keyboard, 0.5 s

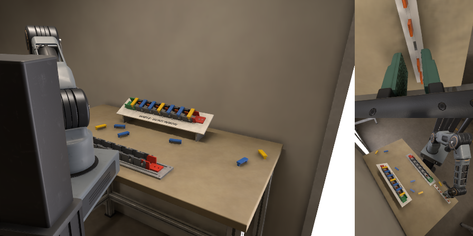R -602 414 1133, 2 100 1, -50 1 -87, 23. Base. Camera 489, 1 33 95, 100 -3 0

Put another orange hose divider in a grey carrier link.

> a33 f20 w19 k1
